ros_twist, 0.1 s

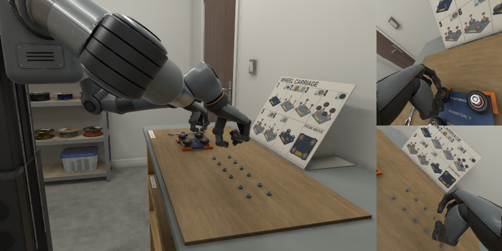R 510 -110 998, 0 0 -100, 98 19 0, 8, tips 17 29 108, 25 64 109, 6 43 75, -13 40 66. L 498 244 951, 0 0 -100, -75 -66 0, 0, tips 16 -34 107, 25 -57 109, 6 -44 67, -13 -40 59. Base. Camera 243 -835 1243, 19 95 -23, 98 -19 0

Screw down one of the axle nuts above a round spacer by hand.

right_twist: {linear: {x: 0.000, y: 0.000, z: 0.000}, angular: {x: 0.00, y: 0.00, z: 0.00}}
right_gripper: {position: 0.009}
right_thumb: {thumb_x: 0.000, thumb_y: 0.000, thumb_z: 0.000}
right_index: {index_x: 0.000, index_y: 0.000, index_z: 0.000}
right_middle: {middle_x: 0.000, middle_y: 0.000, middle_z: 0.000}
right_ring: {ring_x: 0.000, ring_y: 0.000, ring_z: 0.000}
left_twist: {linear: {x: 0.003, y: -0.003, z: -0.005}, angular: {x: 0.00, y: 0.01, z: -2.06}}
left_gripper: {position: 0.000}
left_thumb: {thumb_x: 0.000, thumb_y: 0.000, thumb_z: 0.000}
left_index: {index_x: 0.000, index_y: 0.000, index_z: 0.000}
left_middle: {middle_x: 0.000, middle_y: 0.000, middle_z: -0.016}
left_ring: {ring_x: 0.000, ring_y: -0.006, ring_z: -0.010}
cmd_vel: {linear: {x: 0.000, y: 0.000}, angular: {z: 0.00}}
